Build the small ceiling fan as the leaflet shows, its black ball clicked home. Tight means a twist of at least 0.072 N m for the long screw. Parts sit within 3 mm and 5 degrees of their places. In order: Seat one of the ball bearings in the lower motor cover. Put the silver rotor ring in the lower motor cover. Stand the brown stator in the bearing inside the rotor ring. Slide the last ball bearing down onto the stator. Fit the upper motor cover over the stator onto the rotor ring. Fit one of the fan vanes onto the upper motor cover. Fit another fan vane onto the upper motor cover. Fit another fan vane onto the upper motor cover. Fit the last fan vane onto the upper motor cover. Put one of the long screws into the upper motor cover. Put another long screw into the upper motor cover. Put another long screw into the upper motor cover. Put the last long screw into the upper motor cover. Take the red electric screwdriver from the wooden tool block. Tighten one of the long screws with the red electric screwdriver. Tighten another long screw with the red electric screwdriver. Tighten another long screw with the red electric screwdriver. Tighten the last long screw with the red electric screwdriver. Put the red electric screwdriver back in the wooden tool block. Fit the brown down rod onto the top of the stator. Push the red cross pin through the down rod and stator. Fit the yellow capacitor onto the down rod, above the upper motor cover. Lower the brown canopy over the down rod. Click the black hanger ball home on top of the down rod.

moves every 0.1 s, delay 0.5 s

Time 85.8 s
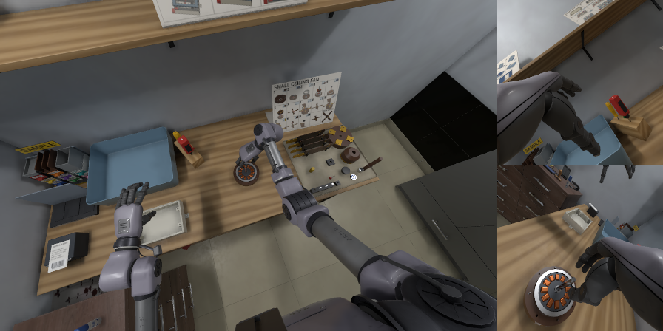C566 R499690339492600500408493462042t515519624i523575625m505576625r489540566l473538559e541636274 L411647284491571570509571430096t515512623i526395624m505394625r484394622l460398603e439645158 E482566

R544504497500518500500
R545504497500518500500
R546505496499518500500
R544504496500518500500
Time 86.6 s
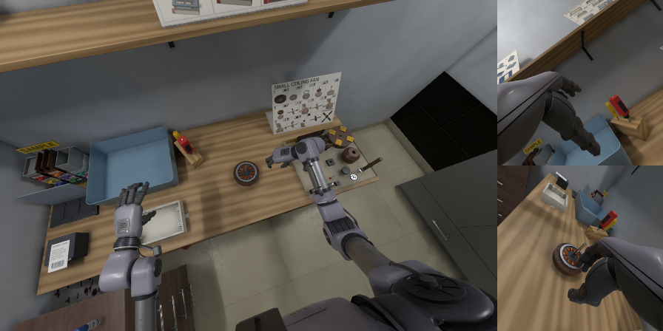C566 R537691335494600503401493513044t515517624i523576625m505576625r489540566l473538559e578647255 L411647284491571570509571430096t515512623i526395624m505394625r484394622l460398603e439645157 E482566

R545504497500518500500
R544504496500518500500
R544504496500518500500
R544504497500518500500
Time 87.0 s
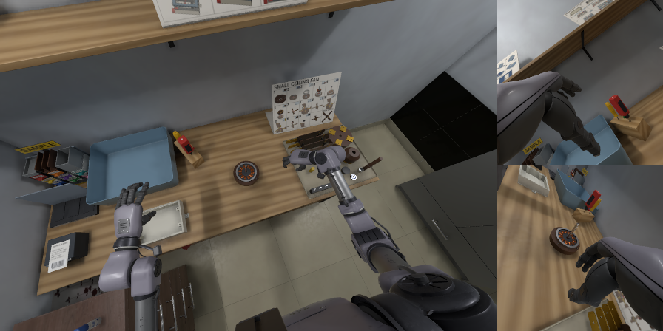C566 R557693333495600504408494539044t515517624i523576625m505576625r489540566l473538559e598643246 L411647284491571570509571430096t515512623i526395624m505394625r484394622l460398603e439645157 E482566

R544504497500517499500
R545504497500518499500
R545505496499518499500
R544504496500518500500
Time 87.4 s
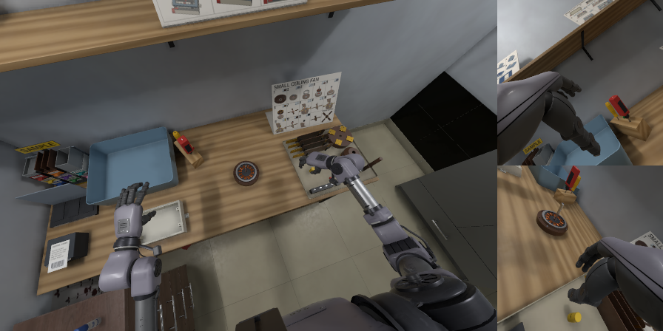C566 R576694332496600504422495563044t515517624i523576625m505576625r489540566l473538559e615634238 L411647284491571570509571430096t515512623i526395624m505394625r484394622l460398603e439645157 E482566

R544504497500518500500
R543504497500517499500
R544504497500518499500
R544505497500518499500
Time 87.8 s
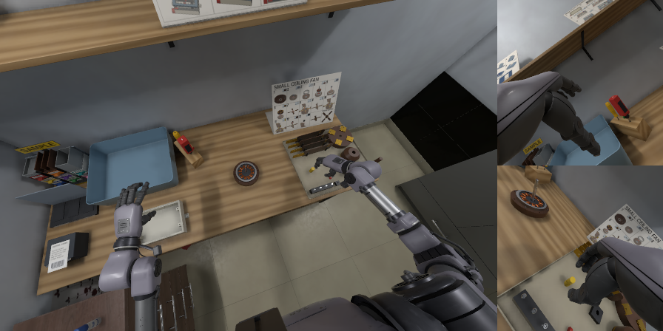C566 R596696330498600505442495581044t515517624i523576625m505576625r489540566l473538559e627623234 L411647284491571570509571430096t515512623i526395624m505394625r484394622l460398603e439645157 E482566

R544505497500518499500
R545506498499518499500
R544510500499518500500
R541516504499518500500
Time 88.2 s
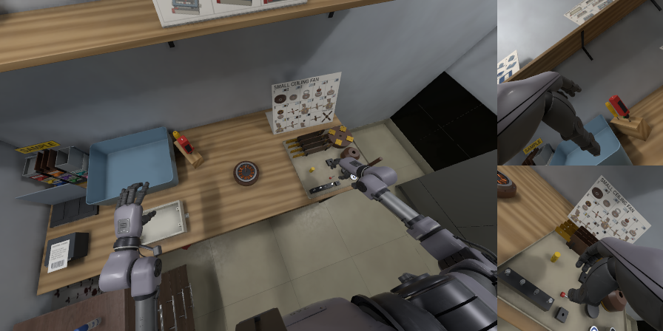C566 R615698329499600504466496594044t515517624i523576625m505576625r489540566l473538559e633615231 L411647284491571570509571430096t515512623i526395624m505394625r484394622l460398603e439645157 E482566

R534524509499517500500
R527531513498515500500
R515530514498510500500
R505524512499505500500
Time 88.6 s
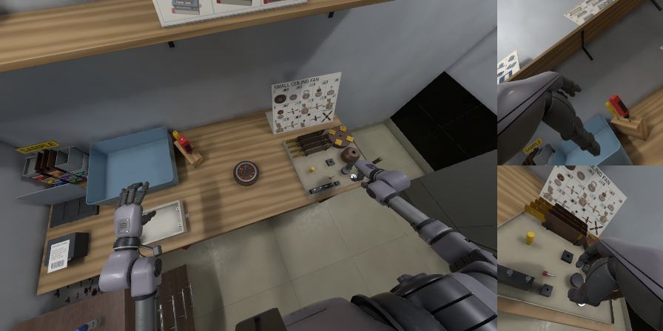C566 R634700327501600503492497600044t515517624i523576625m505576625r489540566l473538559e635612231 L411647284491571570509571430096t515512623i526395624m505394625r484394622l460398603e439645157 E482566

R500514506
hold
hold
R500500501
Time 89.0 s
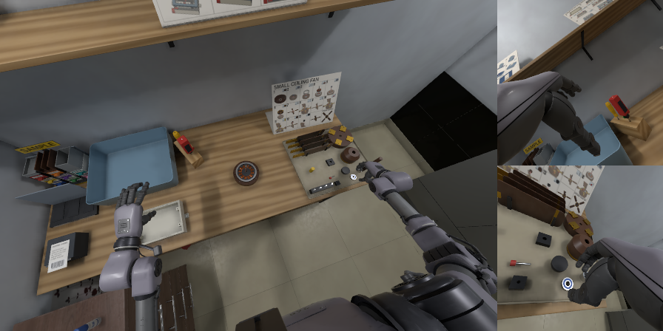C566 R650709330500600501517499599044t515517624i523576625m505576625r489540566l473538559e627622237 L411647284491571570509571430096t515512623i526395624m505394625r484394622l460398603e439645158 E482566

hold
hold
R500509499499501500500
R499518498
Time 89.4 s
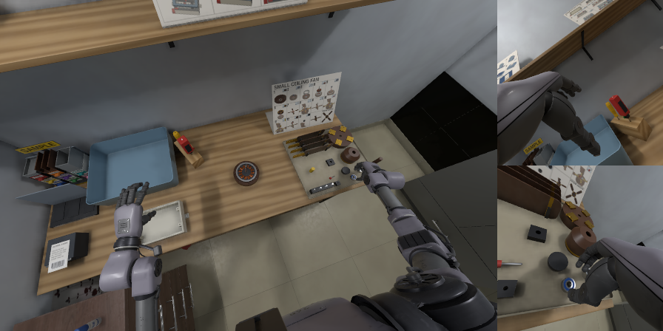C566 R651716333500600500521500598044t515517624i523576625m505576625r489540566l473538559e620628243 L411647284491571570509571430096t515512623i526395624m505394625r484394622l460398603e439645158 E482566

R498521499
R500519499
R500511500
hold
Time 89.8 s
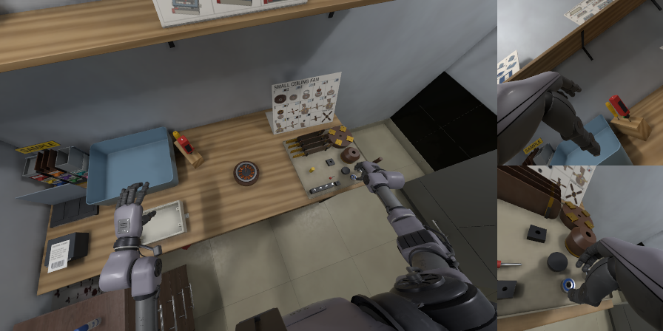C566 R651716333500600500521500598044t515517624i523576625m505576625r489540566l473538559e620628243 L411647284491571570509571430096t515512623i526395624m505394625r484394622l460398603e439645158 E482566

hold
hold
Rt500504500i500497500m500496500
Rt500505500i500496500m500495500
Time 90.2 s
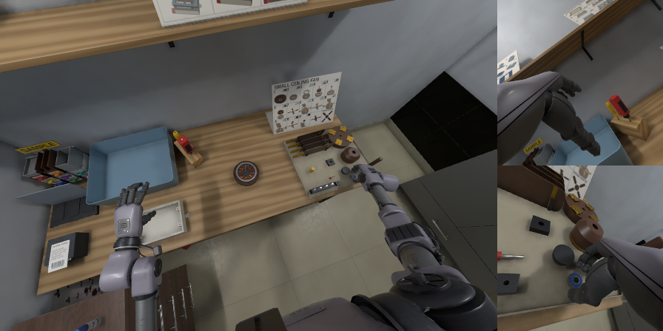C566 R651724333500600499522501598044t515517624i523576625m505576625r489540566l473538559e614632249 L411647284491571570509571430096t515512623i526395624m505394625r484394622l460398603e439645158 E482566

Rt500505500i500496500m500495500
Rt500504500i500496500m500495500
Rt500504500i500496500m500495500
Rm500495500
Rt500504500i500497500m500495500
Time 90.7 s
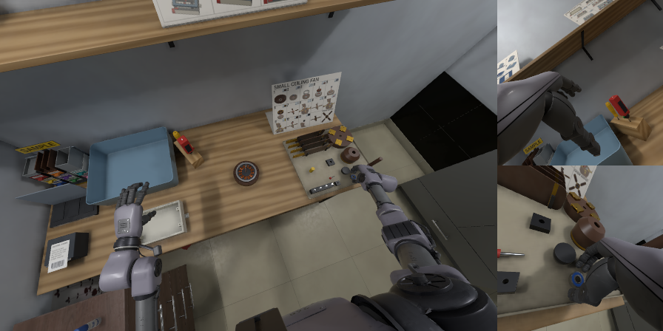C566 R651725333500600499522501598041t515519624i523575625m505574625r489540566l473538559e613632250 L411647284491571570509571430096t515512623i526395624m505394625r484394622l460398603e439645158 E482566

Rt500499500i500496500m500495500
Rm500499500
Ri500496500m500500499
Ri500496500
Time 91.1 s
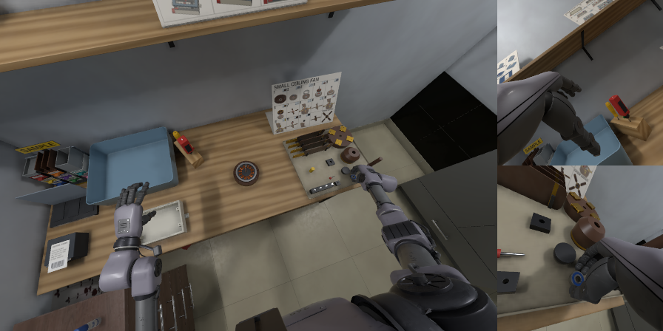C566 R651725333500600499522501598030t515524624i523570625m505568625r489540566l473538559e613632250 L411647284491571570509571430096t515512623i526395624m505394625r484394622l460398603e439645158 E482566

Rt500502500i500501500m500498499
Rt501508499i500499500m500496499r500500499l500500499
Rt501513497i500497498m500493498r500500497l500500497
Rt501515496i500494498m500493498
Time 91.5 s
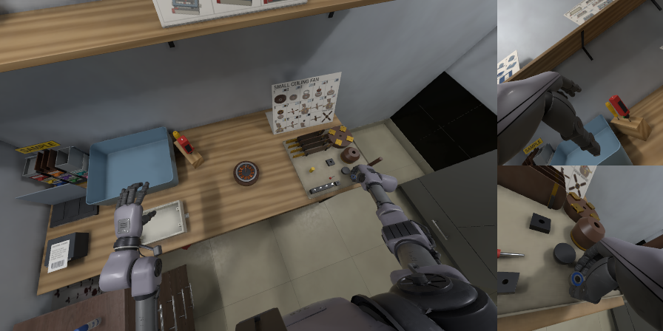C566 R651724333500600499522501598028t515523624i522566625m505565626r489540566l473538559e613632250 L411647284491571570509571430096t515512623i526395624m505394625r484394622l460398603e439645158 E482566

Rr500500497
Rt501513497i499493499m500492498r500500497l500500498
Rr500500497l500500498
Rm500492497r500500497l500500498
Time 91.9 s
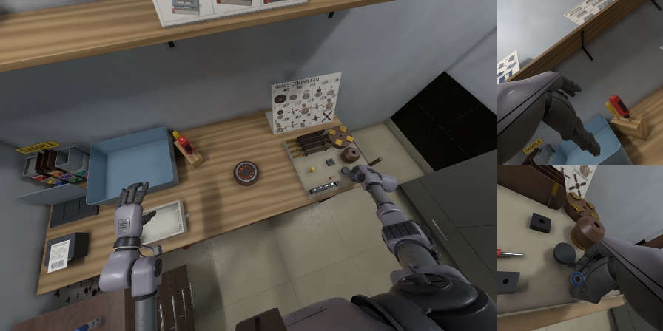C566 R651725333500600499522501598026t515524624i522566625m505564625r489540566l473538559e613632250 L411647284491571570509571430096t515512623i526395624m505394625r484394622l460398603e439645158 E482566

Rr500500497l500501498
hold
R500493500r500501498l500501498
R499482500
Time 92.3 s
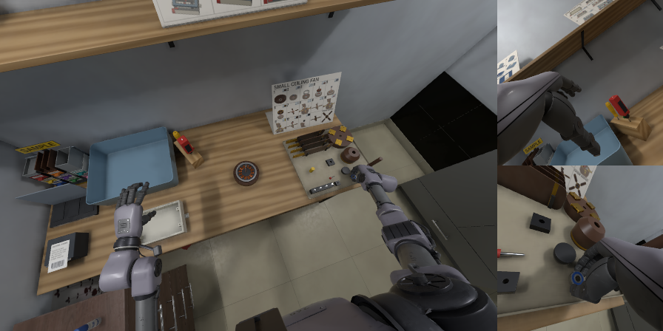C566 R651724333500600499522501598024t515526624i522565625m505564625r489540562l473538556e613632250 L411647284491571570509571430096t515512623i526395624m505394625r484394622l460398603e439645158 E482566

R492473497500499500500
R477471493501498500500r500501499l500501499
R462476489501496500500
R452482487500495500500
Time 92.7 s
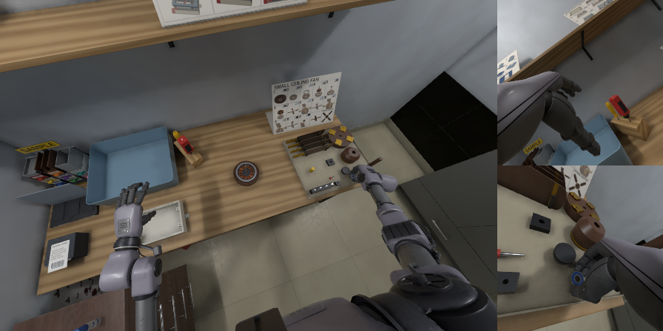C566 R651724333500600499522501598024t515525624i522565625m505563625r489540559l473539553e613632250 L411647284491571570509571430096t515512623i526395624m505394625r484394622l460398603e439645158 E482566

R449484487500495501500r500501499l500501499
R448485486500495501500
R449487485500495501500
R448487486500495501500
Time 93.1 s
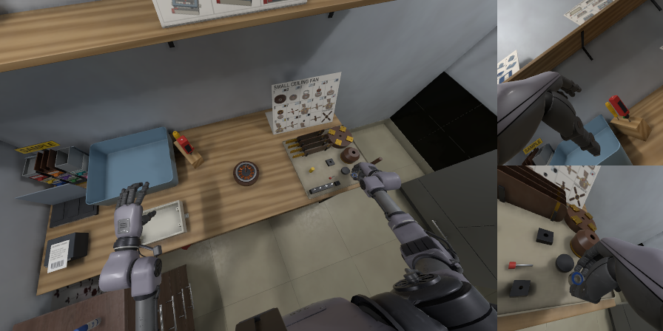C566 R644713331501600500520500598024t515525624i522565625m505563625r488541557l472539552e621629239 L411647284491571570509571430096t515512623i526395624m505394625r484394622l460398603e439645157 E482566

R448486486501495500500
R449486486501495500500
R449486485500494501500
R449486486499494501500
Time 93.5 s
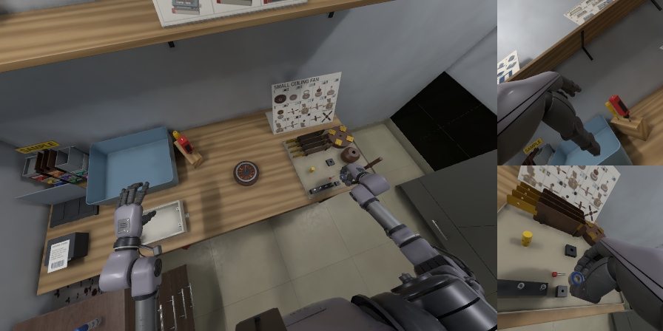C566 R623706325501600500513500599024t515525624i522565625m505563625r488542556l472540551e624626227 L411647284491571570509571430096t515512623i526395624m505394625r484394622l460398603e439645158 E482566

R450486487500495500500
R451486487500495500500
R457488489500496500500
R467490492500497501500
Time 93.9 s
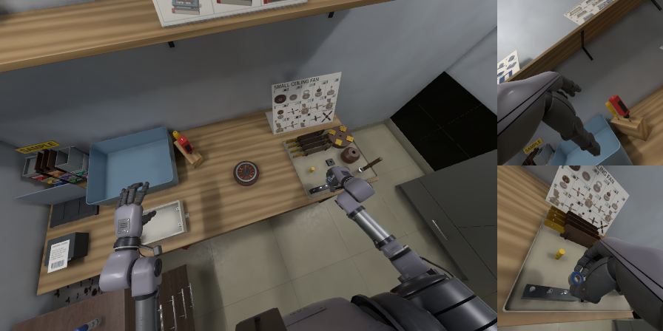C566 R600700319501600502506498600024t515525624i522565625m505563625r488542556l472540551e620631218 L411647284491571570509571430096t515512623i526395624m505394625r484394622l460398603e439645158 E482566

R480494495
R492497498500499500500
hold
hold
